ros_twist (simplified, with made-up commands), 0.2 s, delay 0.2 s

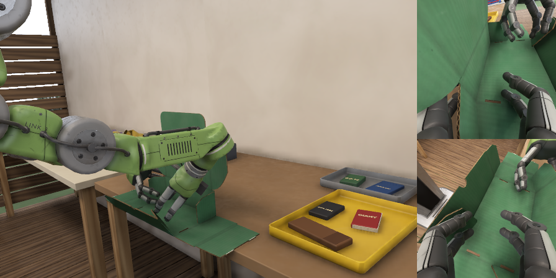R 446 -60 55, -17 62 -77, 89 43 15, 50, tips 18 -33 147, 18 33 147, -18 33 147, -18 -33 147. L 530 100 37, 26 -83 -50, -96 -18 -19, 56, tips 18 36 147, 18 -36 147, -18 -36 147, -18 37 147. Base. Camera -13 -784 406, 64 75 -20, 75 -66 -7

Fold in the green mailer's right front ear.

right_twist: {linear: {x: 0.006, y: 0.001, z: -0.003}, angular: {x: 0.00, y: 0.00, z: 0.00}}
right_gripper: {position: 0.051}
right_thumb: {thumb_x: 0.000, thumb_y: 0.000, thumb_z: 0.000}
right_index: {index_x: 0.000, index_y: 0.000, index_z: 0.000}
right_middle: {middle_x: 0.000, middle_y: 0.000, middle_z: 0.000}
right_ring: {ring_x: 0.000, ring_y: 0.000, ring_z: 0.000}
left_twist: {linear: {x: 0.000, y: 0.000, z: 0.000}, angular: {x: 0.00, y: 0.00, z: 0.00}}
left_gripper: {position: 0.054}
left_thumb: {thumb_x: 0.000, thumb_y: 0.000, thumb_z: 0.000}
left_index: {index_x: 0.000, index_y: 0.000, index_z: 0.000}
left_middle: {middle_x: 0.000, middle_y: 0.000, middle_z: 0.000}
left_ring: {ring_x: 0.000, ring_y: 0.000, ring_z: 0.000}
cmd_vel: {linear: {x: 0.000, y: 0.000}, angular: {z: 0.00}}
